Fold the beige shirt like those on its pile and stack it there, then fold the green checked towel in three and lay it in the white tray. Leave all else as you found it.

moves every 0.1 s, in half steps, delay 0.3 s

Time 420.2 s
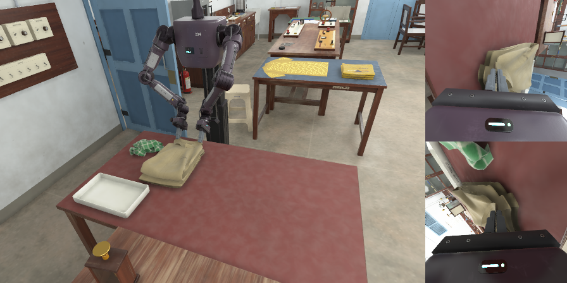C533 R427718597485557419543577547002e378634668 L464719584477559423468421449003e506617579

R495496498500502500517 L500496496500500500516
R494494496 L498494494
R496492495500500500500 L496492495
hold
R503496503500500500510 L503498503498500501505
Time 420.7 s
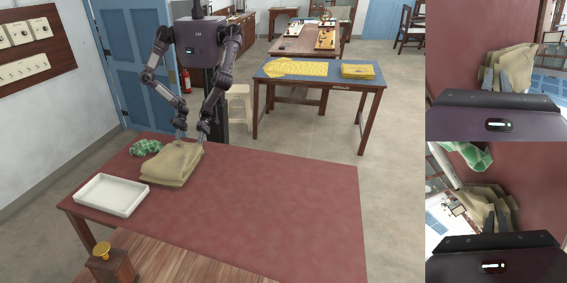C533 R426719596484557419543578546010e379635668 L463719583477559422468420449010e506616579

R507496512 L507496514
R510494522 L510494522500500500500
R512492526 L512492526
R512492526 L512492526
R512494526 L512494526
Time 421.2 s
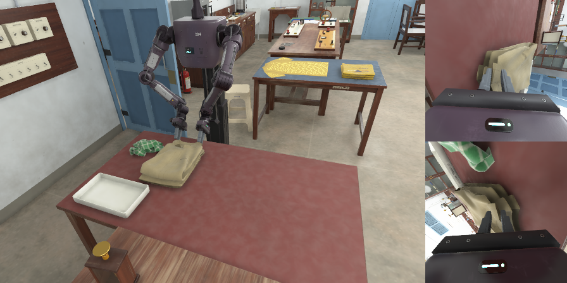C533 R427718598485557419543578546020e378634669 L464718585477558422468420450021e506617579

R511490524e503502501 L511492524
R508472516e493496505 L506472517
R505454509e486492525 L503452509
R505444507e485492540 L504444505
R501446504e486492531 L503446503
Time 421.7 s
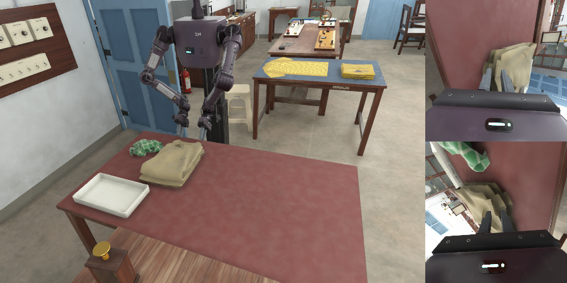C533 R429714604485557419543578546020e378635672 L467714591477558422468420449021e508617579

R495462491503500501500 L500464489504500499500
R485480476507498502500 L497482469508500497500
R477488462511498500500 L494488455510498498500
R476488458513498500500 L494488449512498498500
R473486455515498499500 L494486443514498497500
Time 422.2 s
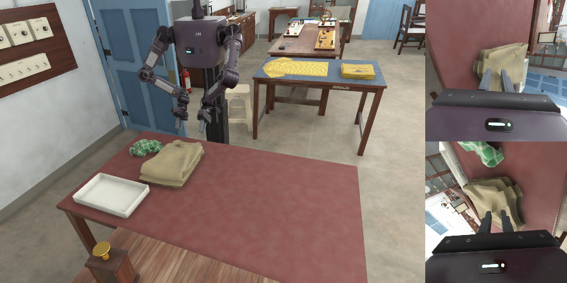C533 R428703603485559421542576549020e373631677 L467703589478561424467422447021e515611573

R469484452516496498500 L493482441514498497500
R468480448519496499500 L494482436516500496500
R467480446519496499500 L491482431518500496500
R464480443519496499500 L491480429518498496500
R461480442520496501500 L492480426518498496500
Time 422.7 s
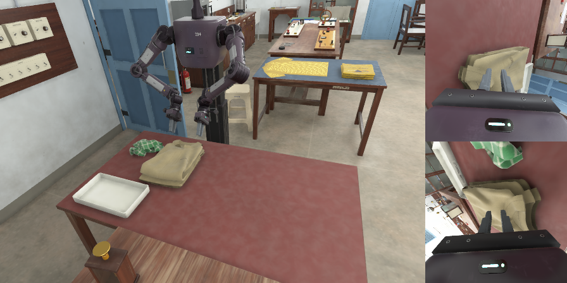C533 R419699589487570430541568561020e364622674 L464699572481571433465431436021e529602568

R462480444522496501500 L492480426516498496500
R465480447521496499500 L493480430516498496500
R465482451519496499500e520516461 L493480434518498496500
R467484452519496499500e522514449 L492482439516498496500
R471484455517498500500 L493482445514498497500
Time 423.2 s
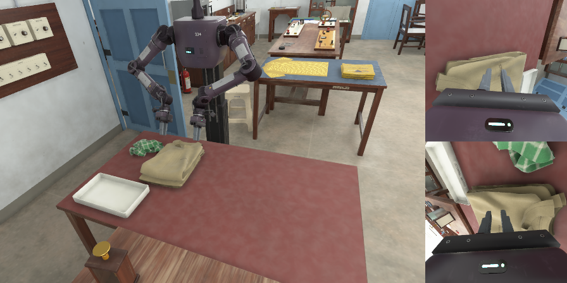C533 R409693572488582444539556573020e363621671 L462694551485582445464444425021e542602570

R475486462515498501500 L494482449511498496500
R480486469513496501500 L495486457511498496500
R482486475511498500500 L495488468510500498500e479486491
R491492486 L498492482
L500496496
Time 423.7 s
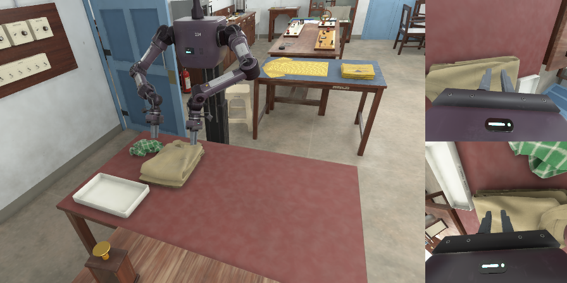C533 R400689559489589456537544582020e369624659 L460690536490590457464456418021e539599568

hold
hold
hold
hold
hold
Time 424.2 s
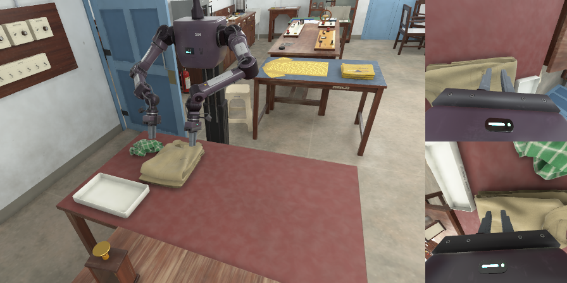C533 R399688558490590458537542583020e370624656 L460689533490590459463458417021e538597567

L500500500
hold
hold
hold
R494508485497500503497 L491506486496500501497
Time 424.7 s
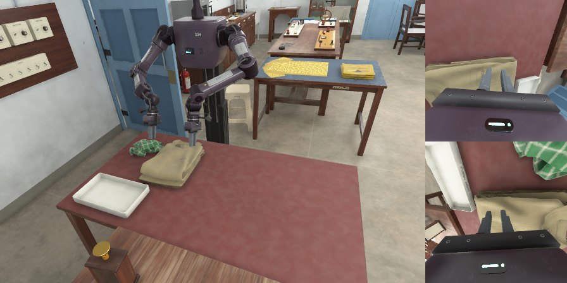C533 R399689557490590458537542583020e370624656 L459689533490590459463458417021e538598567

R489518464494500507493 L480518469493500505493
R488526449492500507500 L473526457492500507500
R487530441490500508489 L470530447490500508493
R487532435488500509500 L467532444488500509500
R486532433486500509500 L464532443487500511500
R485530435486500509500 L465532445487502511500
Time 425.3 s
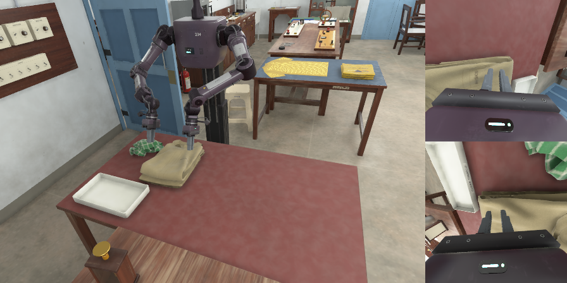C533 R397694549486588454535548581012e373623650 L455694525486588454465453419010e533600568

R484528440488500509500 L468530448488502509497e448518509
R488524449490500508500 L471524455490500508500e448516511
R490520461492500507503 L476518464492500507500e455518512
R494516479493500505503 L489518481e468516512
R500514494496500501503 L497516497496500501500e476514511
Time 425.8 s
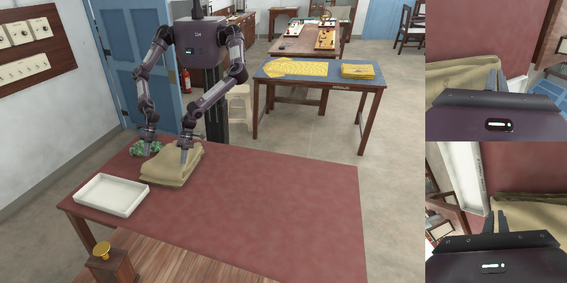C533 R392703529478581445530559575008e381622638 L444704508479581445470441425004e521605569

R501520502500500500495 L501520502
R501524502 L501524502
R500528500 L500528500
R500530500 L498530501
R498528501 L500528500
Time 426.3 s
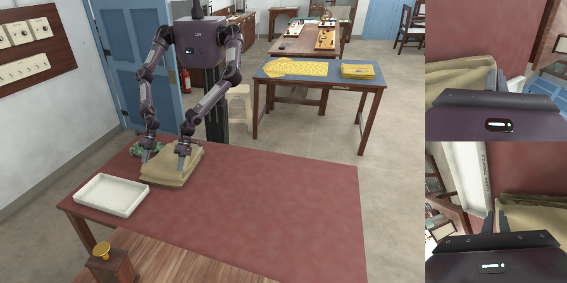C533 R392709525477579443529561573006e387623634 L442709505477579443470438427004e515609572

R500524500 L500524500
R500518500 L500518500501500502497
R499514503 L503516503
R500508504 L503508503
hold
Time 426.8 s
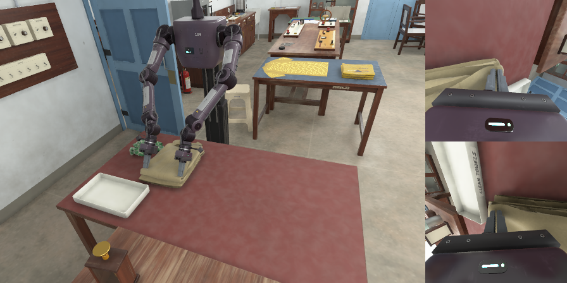C533 R391717524477579443529561573003e394624631 L442717504477579443471438427004e509614577

hold
L501500502499500498506
hold
hold
hold
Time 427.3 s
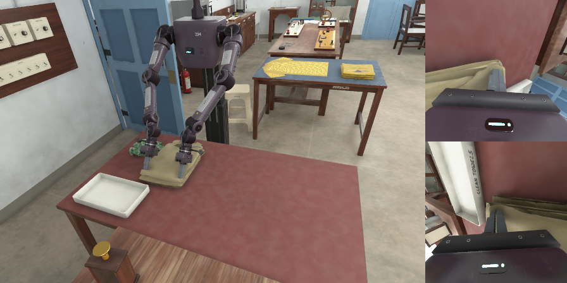C533 R391719524477579443529562573003e396624630 L442719504477579443471438427000e507615578

R501496504 L504496505
R503484509 L506484511502500499500
R507468519502500499500 L509470518504500499500
R510452526504500499500 L512452526504500499500
R511444530506500498500 L511444530504500499500
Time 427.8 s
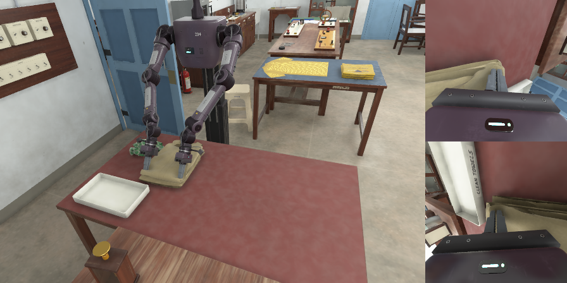C533 R391718525477579443529561573003e394624631 L442719504477579443471439427002e509614576

R512442532506500498500 L513440529506500498500e536464476
R513444529506500498500 L513444529506500498500
R511452524 L511452524504500499500
R509462518504500499500 L507462519504500499500
R504478511 L504478511
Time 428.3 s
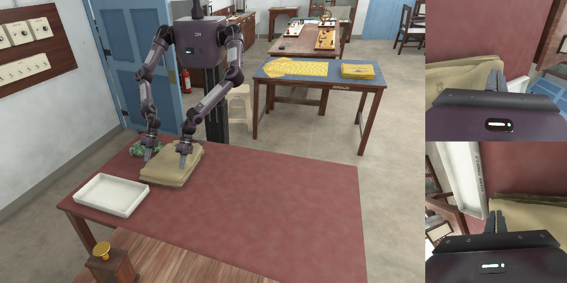C533 R394705532478581446530558576003e381623640 L445705511478582446470442424002e523605569

hold
hold
L501498502
hold
hold
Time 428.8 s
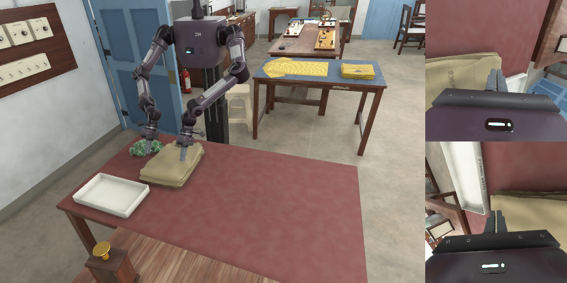C533 R395698535478583448531556577003e378623642 L446699514479583448469444423002e526603568

R501498504
R502498506 L501496504
hold
hold
hold
R496496518503500497505e494496500 L511494513502500499506
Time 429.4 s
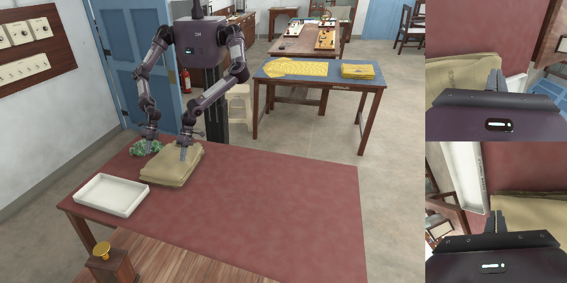C533 R395698535478583448531556577003e378623643 L446699514479583448469444423002e527603568

R490494538509500495509 L520488525506500498507
R486494550513500495500 L524482531508500497500
R485494559515500494516 L528480536508500497510
R482492566515500494500 L532478541508500497500
R481492571517500494507 L536476544509500497505
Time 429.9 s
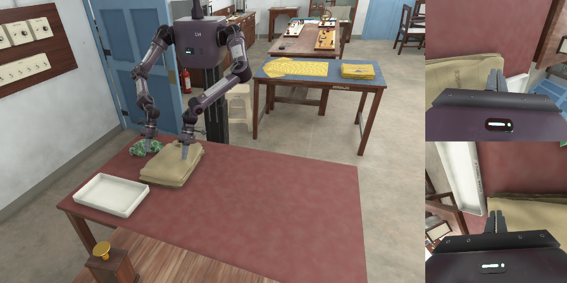C533 R394698542481586453532550580012e375622646 L450697518480585451468447421002e531601568

R480490573518500491500 L539476547511500494500e529482498
R480490578520502490508 L540476549511500494504
R479492580523502492500 L540474549511500496500
R478492579523500492506 L540474551511500496504
R480490578521500492500 L540476549511500496500
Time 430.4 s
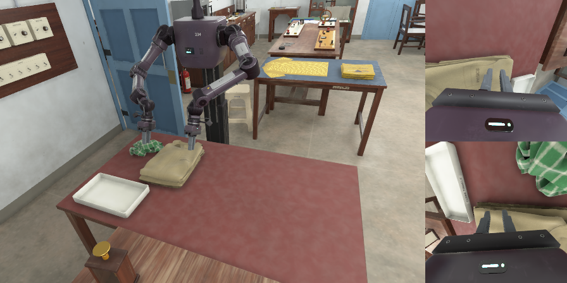C533 R387695563488595470536533588034e370623656 L461690532484590460466456417020e541597568

R482490573519500493506e482486515 L538478546509500497503
R484492566516500492500e476474509 L534478541509500495500
R486492561516500492504e470466505 L529480538509500495503
R485492552515500494500e473466502 L525484533508500497500
R488494543511500496500e479472501 L522488526506500498500
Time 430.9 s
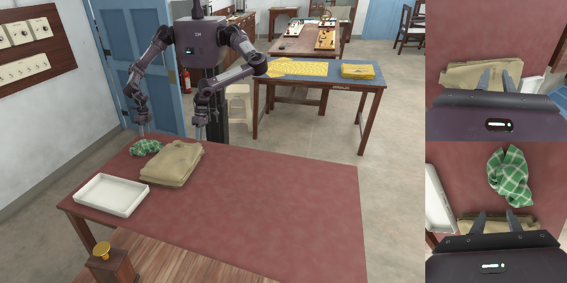C533 R382693581494599485537516591046e364620662 L470684543487594467465465413027e551594570

R496496525e489484500 L512492515
R501496508502500499500 L505498507
R501498502
hold
L501498502
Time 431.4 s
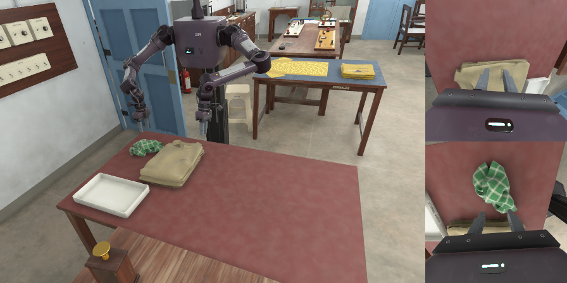C533 R380692590497600493537507592050e359613664 L474681549488595471464469412030e554593571

hold
R499500503500496500500
R495504504500490500500
R491508505500484500500e492486496
R491510505500480500500e489478493
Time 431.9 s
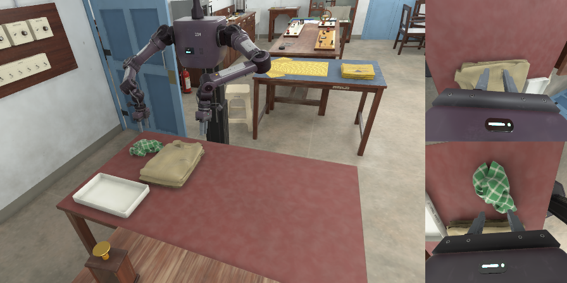C533 R380692590497600494536507593050e359613664 L474681549488595471464469412030e554593571

R489510504501478502500e489478493
R488512507501476502500e492484495
R486512507500476500500
R486514507502474499500
R486516509502470499500
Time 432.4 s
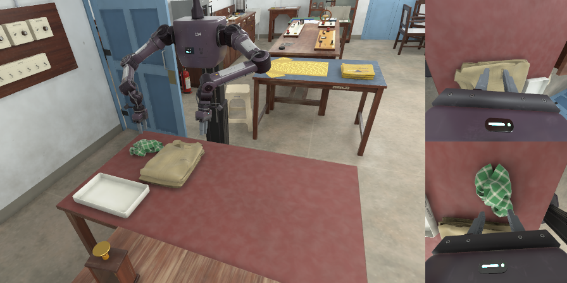C533 R377696591498600494518507598050e356609664 L474681549488595471464469412030e554593571

R484516508500468500500
R482516509501468502497
R482516509501468502497
R481516507500466500500
R482516509500466500500
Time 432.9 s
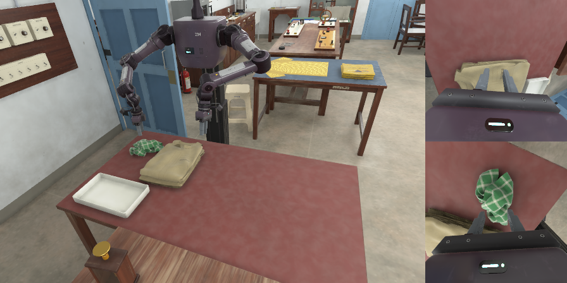C533 R372700592499600495489505599050e355608665 L474681549488595471464469412030e554593571

R482518509501466502500
R482518509501464502500
R481518507500464500500
R482518509502464499500
R482518509503464501500
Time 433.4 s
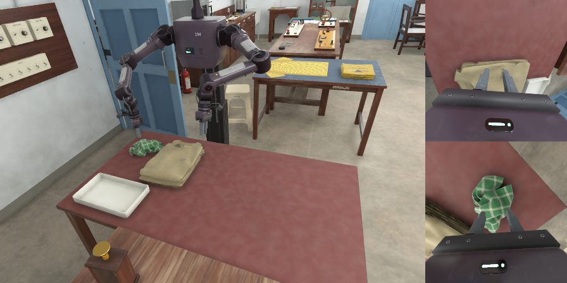C533 R366706594501600496453504588047e355607665 L474681549488595471464469412030e554593571

R482518509501466502500
R484516508500468500500
R483514506500468500500
R483514506501468502500
R484516508501470502500
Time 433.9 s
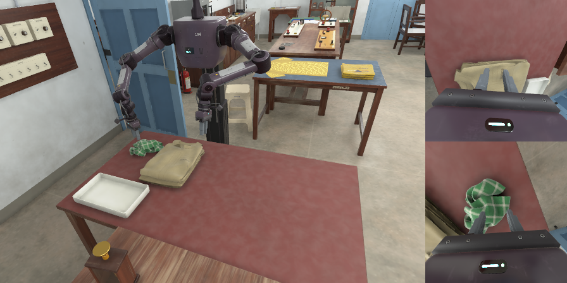C533 R361711596502600497429503571047e355607664 L474681549488595471464469412030e554593571

R486514507500472500500
R486512507500474500500
R488510507501476502500
R489510506501478502500
R491508505500480500500
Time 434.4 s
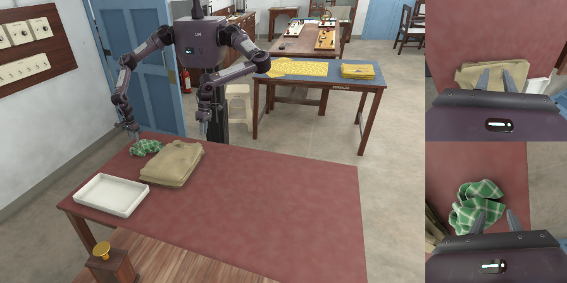C533 R356716597502600498412502548047e355607662 L474681549488595471464469412030e554593571

R491508505500482500500
R495506504500488500500
hold
R501498502
hold
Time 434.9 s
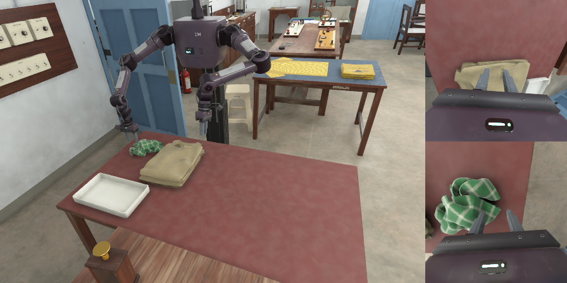C533 R353718598502600499405502531047e356607661 L474681549488595471464469412030e554593571

hold
R513490501501512502500
R525480504501526502500
R527478503500532500500
R527478503500532500500
R527478503501530502500
R529478502503530501500
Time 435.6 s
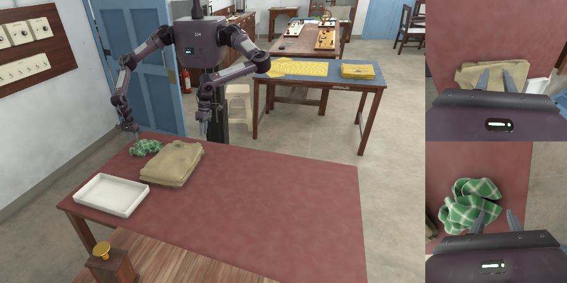C533 R356716599501600499410501543047e355606663 L474681549488595471464469412030e554593571

R528478500500530500500
R529480502500530500497
R527478503500530500500
R527480503501530502500
R530488502500530500500
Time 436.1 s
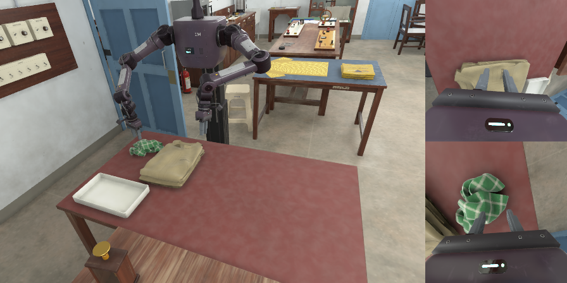C533 R363710599500600500426500568047e355606665 L474681549488595471464469412030e554593571

R537498501500530500500
R538502499500530500500
R538502499500528500500
R537502501500528500500
R536502499500530500500
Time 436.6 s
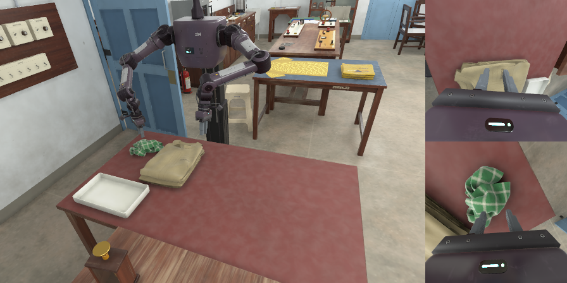C533 R372707599500600500449500586044e356609665 L474681549488595471464469412030e554593571

R538502499500530500500
R537502501500528500500
R537502501500528500500e510510486
R536502499500530500500
R536502499500530500500
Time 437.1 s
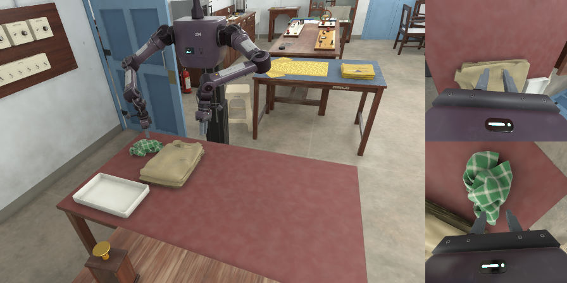C533 R382708598500600500476500597044e359613664 L474681549488595471464469412030e554593571

R536502499500528500500
R536502499500528500500
R536504499500528500500
R528514500500526500500
R522524502500522500497
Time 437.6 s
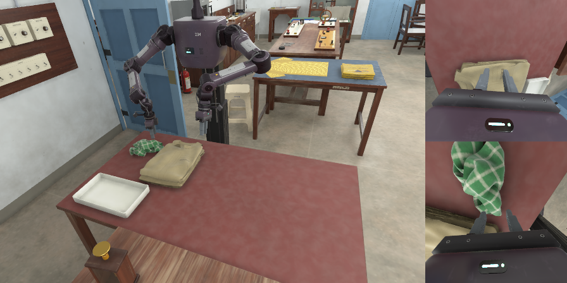C533 R393710598500600500507500600044e362616661 L474681549488595471464469412030e554593571

R518528504502520499500
R520528501502520499500
R520530501500522500500
R518528502500520500500
R510514503500512500500
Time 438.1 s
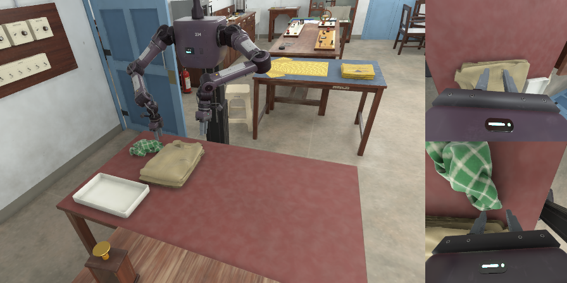C533 R398715597500600501527499596041e366621659 L474681549488595471464469412030e554593571

R505504502
hold
hold
hold
hold
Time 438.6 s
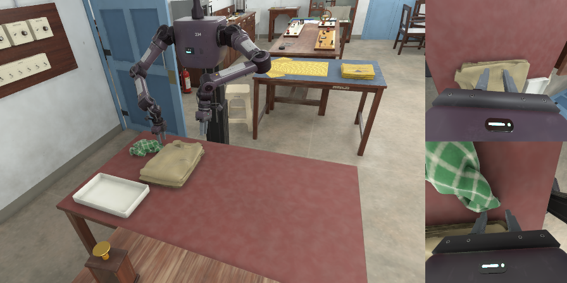C533 R401720597500600502538498592041e369624659 L474681549488595471464469412030e554593571

R498498501
hold
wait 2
R503516501498500501500
R504532500
R506538500496500501500
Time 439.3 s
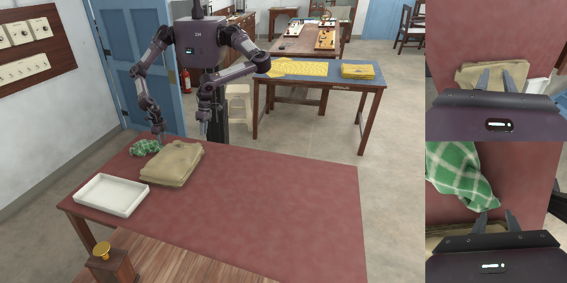C533 R401720597500600502538498593041e369623659 L474681549488595471464469412030e554593571

R506534498
R503526501
R499516503498500501500
R494508507
R488504509
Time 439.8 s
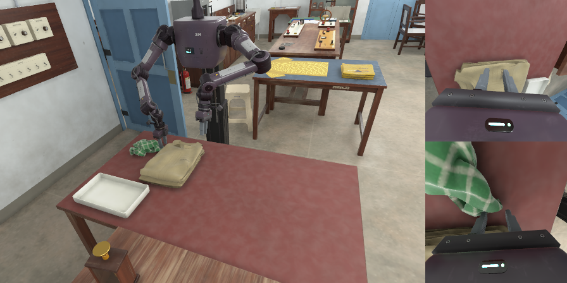C533 R402729597499600500538501593041e372626658 L474681549488595471464469412030e554593571

R489504506
R495506504
hold
R501502502
hold
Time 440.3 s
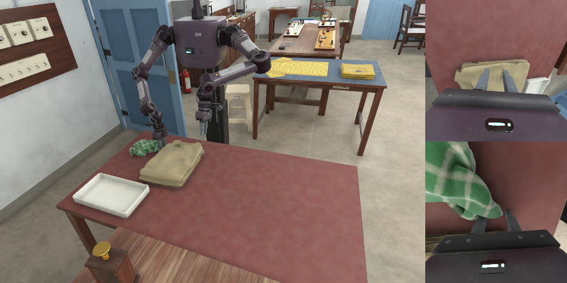C533 R400731598499600499538501593041e371626659 L474681549488595471464469412030e554593571

hold
R501502502500500500495
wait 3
R501502504502500499490
R500502500502500499490
R500502500502500499496
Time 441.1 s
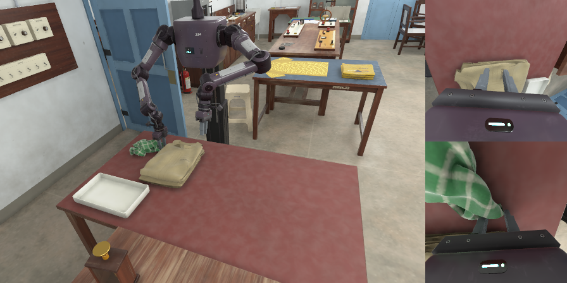C533 R400731597499600498538502593036e371626659 L474681549488595471464469412030e554593571

R499502498
R497502499500500500493
R496502495
R497502497500500500495
R496502495
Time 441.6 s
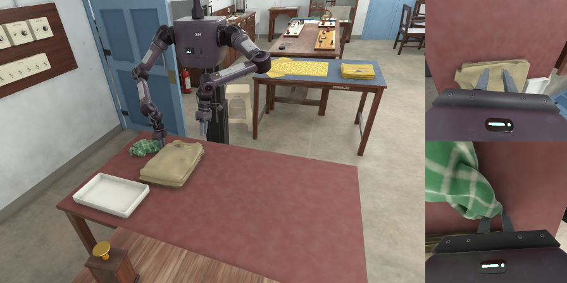C533 R400731596499600499538502593016e372626658 L474681549488595471464469412030e554593571

R499502496500500500497
R497502492
R497502492
R497502492
R496502495
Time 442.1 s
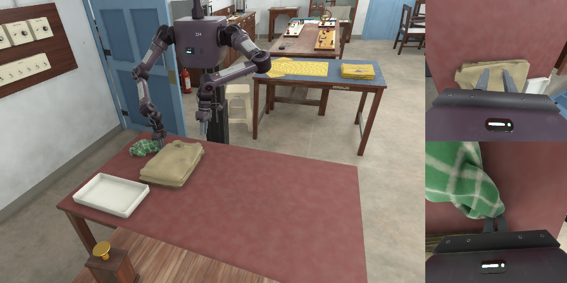C533 R399731595499600499538501593006e372626657 L474681549488595471464469412030e554593571

R496502495
R499502496500500500500
hold
hold
hold
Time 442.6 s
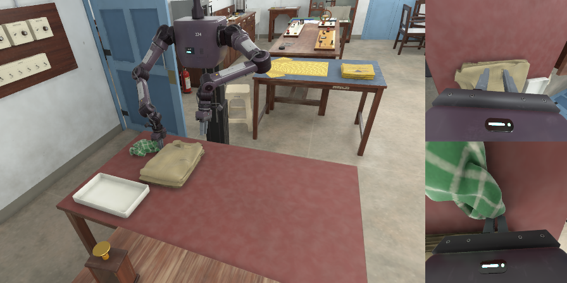C533 R399731594499600499538501593006e373626656 L474681549488595471464469412030e554593571

R501490502
R503478501
R505466502500500500495
R508458504
R508456505
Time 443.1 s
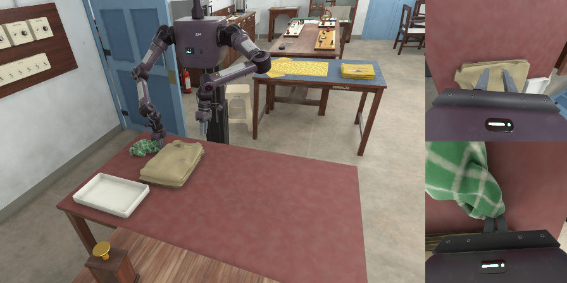C533 R399729594499600499538501593005e372626657 L474681549488595471464469412030e554593571

R507458506502500499500
R506464504
R505472502
R503484503
hold
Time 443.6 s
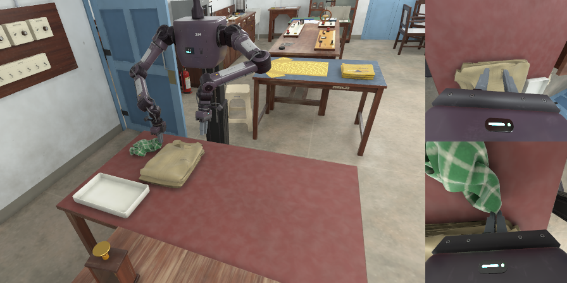C533 R401718594499600500538500593002e369623658 L474681549488595471464469412030e554593571

hold
hold
hold
R488472496494500502500
R476444487489500504500
R472436487489500504500
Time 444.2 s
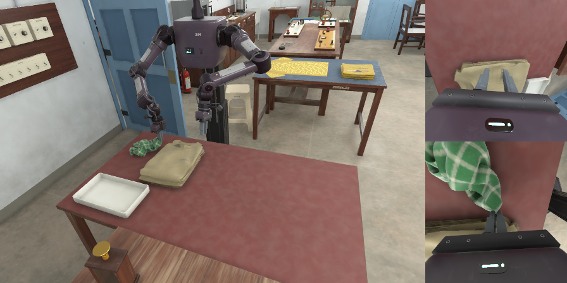C533 R401716595499600500538500593002e369623658 L474681549488595471464469412030e554593571

R472436487489500504500
R472436487487500505500
R472436487487500505500
R472438489489500504500
R472436487488500507500
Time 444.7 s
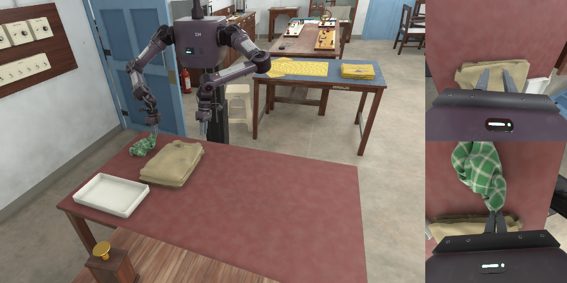C533 R394699590495599488538513592002e361617663 L474681549488595471464469412030e554593571

R472436487488500507500e479470508
R474436486487500505500e479466508
R477434485487500505500e478460504
R482430485485500506500e480460503
R484428485483500506500
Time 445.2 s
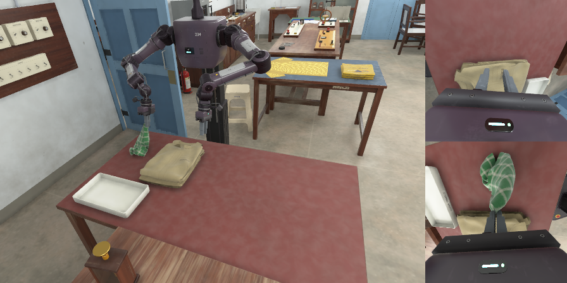C533 R385680586490596475536527589002e355608667 L474681549488595471464469412030e554593571

R486430484484500508500e485468506
R486428484484500508500e484462504
R486428484485500506500e487466505
R484428485485500506500
R484428485484500508500e489470506
